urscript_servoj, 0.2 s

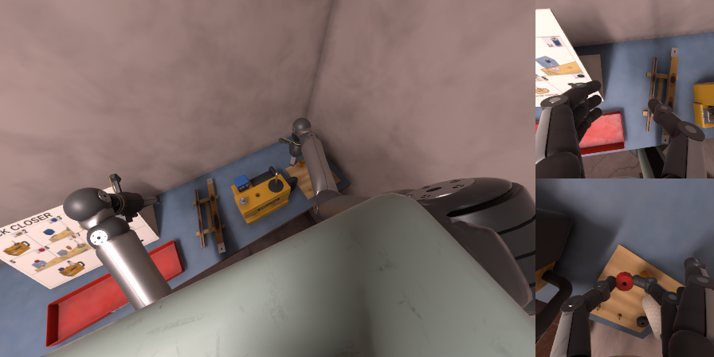R joints 22 7 18 70 -14 -92 42, 575 -391 91, 1 -1 -100, 68 -73 1, 20, tips 0 -20 144, 23 87 141, 0 18 146, -23 85 142. L joints 3 -7 11 121 -2 -100 75, 524 263 253, 40 -4 -92, -9 -100 1, 68, tips 0 44 145, 23 -42 147, 0 -42 147, -23 -42 147. Torso joints 930. Base. Camera 117 -29 842, 48 -22 -85, -41 -91 0
servoj([0.3831, 0.1229, 0.3181, 1.2226, -0.2473, -1.6119, 0.7274]) # right
rq_move(215) # right
set_thumb([0.000, -0.020, 0.144]) # right
set_index([0.023, 0.087, 0.141]) # right
set_middle([0.000, 0.018, 0.146]) # right
set_ring([-0.023, 0.085, 0.142]) # right
servoj([0.0448, -0.1252, 0.1837, 2.1168, -0.0405, -1.7385, 1.3113]) # left
rq_move(117) # left
set_thumb([0.000, 0.044, 0.145]) # left
set_index([0.023, -0.042, 0.147]) # left
set_middle([0.000, -0.042, 0.147]) # left
set_ring([-0.023, -0.042, 0.147]) # left
set_torso([0.930])
set_base([0.000, 0.000, 0.0000])

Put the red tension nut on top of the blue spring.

servoj([0.3901, 0.1093, 0.3367, 1.3009, -0.2512, -1.6977, 0.7168]) # right
rq_move(245) # right
set_thumb([0.000, -0.010, 0.141]) # right
set_index([0.023, 0.084, 0.143]) # right
set_middle([0.000, 0.003, 0.140]) # right
set_ring([-0.023, 0.081, 0.144]) # right
rq_move(116) # left
set_thumb([0.000, 0.045, 0.145]) # left
